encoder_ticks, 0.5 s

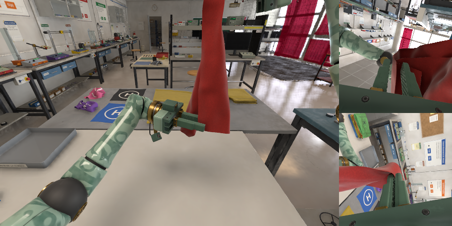R joints 108 18 -22 54 145 -116 -83, 561 -112 615, 7 96 -26, 1 25 97, 2. L joints 67 1 -32 66 147 -101 -32, 508 -88 324, -41 -91 -3, 91 -41 0, 21. Torso joints 291. Base. Head 0 30. Camera 176 0 551, 87 0 -50, 0 -100 0
3271,2256,1799,2667,3697,731,1100,2,2815,2057,1689,2798,3717,895,1685,21,291,0,0,2048,2047,2389

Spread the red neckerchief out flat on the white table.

3271,2256,1799,2667,3697,731,1100,1,2809,2055,1687,2811,3709,904,1688,14,291,0,0,2048,2047,2389
